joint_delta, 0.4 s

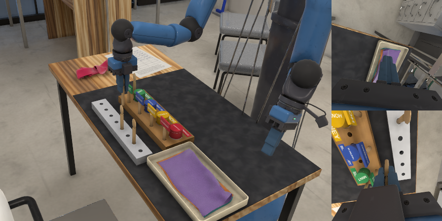R joints -4 20 87 0 -107 -84, 552 -182 133, 0 0 -100, 100 -4 0, 11. L joints 33 -7 127 10 -98 -112, 412 384 188, 40 6 -91, 90 12 41, 0. Torso joints 687. Base. Camera 1084 809 790, -50 -67 -56, -82 57 6

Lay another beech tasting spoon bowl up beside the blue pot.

R495420615500463505497 B500500500
